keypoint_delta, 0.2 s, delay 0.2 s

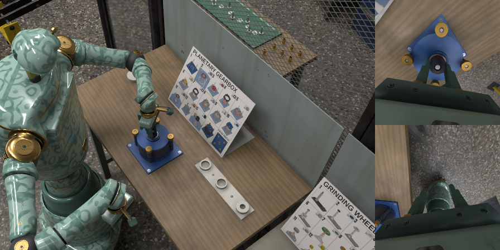R -231 1338 593, 1 100 0, -56 1 -83, 55. L -150 1371 1006, 3 100 -1, -28 0 -96, 35. Base. Camera 1511, 0 80 60, 100 0 0

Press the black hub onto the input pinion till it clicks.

R501500500500500500500500500 L500497500503501511497501490 B500500500
